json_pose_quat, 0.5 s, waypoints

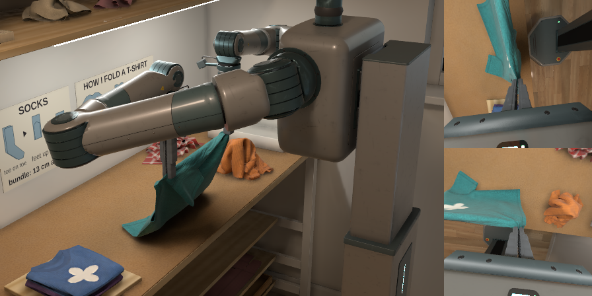R 410 -161 231, 0 0 -100, 1 -100 0, 3. L 407 158 215, 1 0 -100, -100 -2 -1, 4. Base. Camera -471 1395 892, 47 -80 -37, -87 -50 -1
{"right": {"position": [0.410, -0.161, 0.231], "rotation": [0.001, 1.000, 0.003, 0.000], "gripper": 0.003}, "left": {"position": [0.407, 0.158, 0.215], "rotation": [0.003, -0.713, 0.701, -0.004], "gripper": 0.004}, "base": [0.000, 0.000, 0.000]}

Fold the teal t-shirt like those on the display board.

{"right": {"position": [0.381, -0.161, 0.301], "rotation": [0.002, 1.000, -0.004, -0.003], "gripper": 0.006}, "left": {"position": [0.377, 0.158, 0.280], "rotation": [0.002, -0.710, 0.704, 0.001], "gripper": 0.006}}
